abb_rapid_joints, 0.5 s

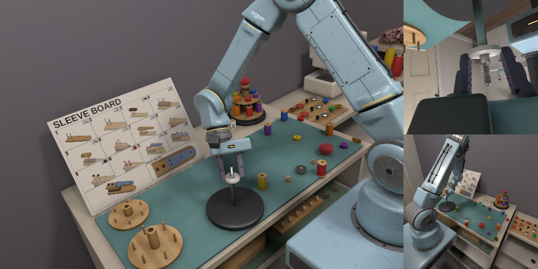R joints 4 37 31 118 -2 60 29, 385 207 131, -50 30 -81, -50 -86 -1, 36. Torso joints 505. Camera -135 595 645, 72 -47 -51, -60 -79 -12
MoveAbsJ [3.8,37.5,31.0,117.5,-2.4,59.6,28.6], vmax, fine, tool0;
g_MoveTo 36.3;
Set_torso [504.6];

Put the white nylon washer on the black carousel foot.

MoveAbsJ [1.6,45.5,28.2,118.1,-0.9,49.8,29.3], vmax, fine, tool0;
g_MoveTo 1.1;
